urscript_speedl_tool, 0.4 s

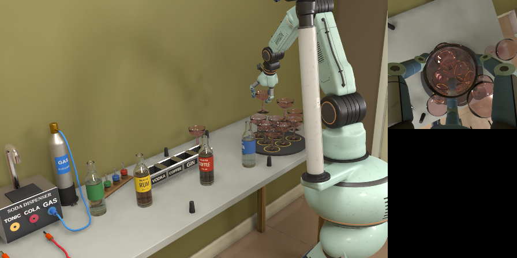R 310 549 1848, -8 90 43, 98 14 -11, 64, tips 0 -49 147, 39 22 147, -24 13 148. Base. Camera 776, -2 35 94, 100 6 0

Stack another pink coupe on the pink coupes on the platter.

speedl(in_tool([-0.022, 0.004, 0.000, 0.00, 0.00, -0.01]), a=5)
rq_move(166)
set_thumb([0.000, 0.000, 0.000])
set_index([0.000, 0.000, 0.000])
set_middle([0.000, 0.000, 0.000])
set_base([0.000, 0.000, 0.000])
